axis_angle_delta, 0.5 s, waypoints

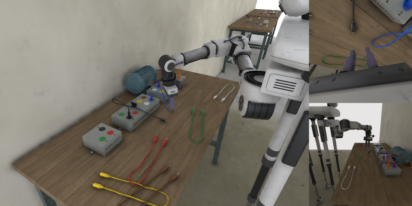R 617 -64 106, -5 -16 -99, 70 -71 8, 28. Base. Camera 229 742 646, 44 -73 -52, -86 -52 0

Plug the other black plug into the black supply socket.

position: 3.2 3.5 -3.8; rotation: -0.24 0.62 -0.75 18.5; gripper: 3.1
